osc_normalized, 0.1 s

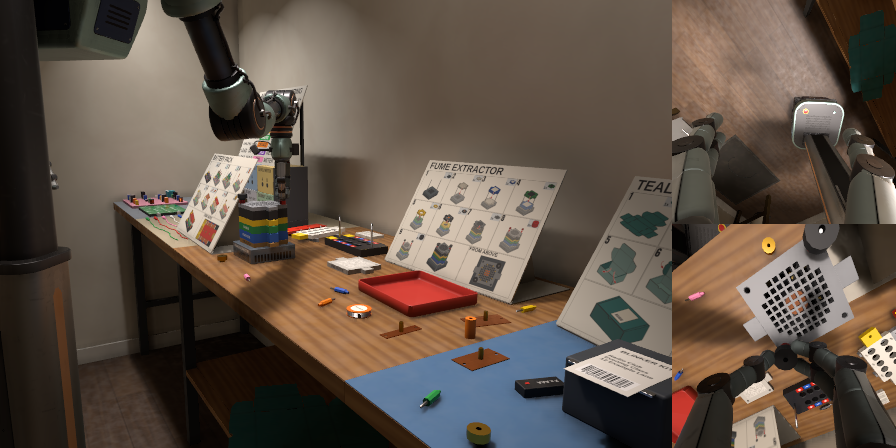R 569 -283 181, 0 1 -100, 98 19 0, 17, tips 0 -18 145, 12 16 146, -12 18 147. L 367 309 221, 0 0 -100, 0 -100 0, 126, tips 0 75 145, 12 -74 147, -12 -74 147. Base. Camera -797 -615 350, 97 13 -18, 14 -99 0

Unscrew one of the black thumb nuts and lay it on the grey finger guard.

[0.002, -0.002, 0.000, -0.002, 0.002, 0.338, 0.96, 0.000, 0.000, 0.000, 0.000, 0.000, 0.000, 0.000, 0.000, 0.000, 0.000, 0.000, 0.000, 0.000, 0.000, 0.000, -1.00, 0.000, 0.000, 0.000, 0.000, 0.000, 0.000, 0.000, 0.000, 0.000, 0.000, 0.000, 0.000]
